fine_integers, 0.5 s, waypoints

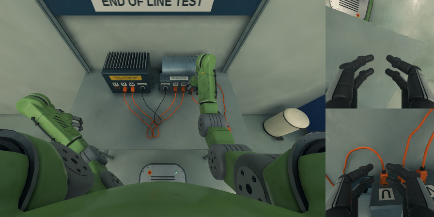R 609 -206 101, 7 0 -100, 6 100 0, 27, tips 18 -22 146, 18 22 146, -18 22 146, -18 -22 147. L 342 492 111, 0 0 -100, -30 95 0, 27, tips 19 22 146, 18 -21 147, -18 -22 147, -18 22 146. Base. Head 0 61. Camera 100 2 775, 49 0 -87, 0 -100 0
60885,-20599,10067,899,30745,40,2750,1807,-2167,14642,1842,2183,14644,-1842,2245,14646,-1842,-2186,14678,34196,49218,11079,-4788,31047,-79,2714,1878,2187,14622,1842,-2127,14662,-1842,-2175,14683,-1842,2174,14640,0,0,0,48,10611

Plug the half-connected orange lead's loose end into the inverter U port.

53035,-29588,10767,10247,29110,-256,2744,1807,-2177,14640,1842,2223,14619,-1842,2169,14690,-1842,-2164,14703,34181,49105,11145,-4779,31074,-70,2694,1878,2193,14620,1842,-2166,14641,-1842,-2226,14671,-1842,2183,14634,-9,46,0,59,10603
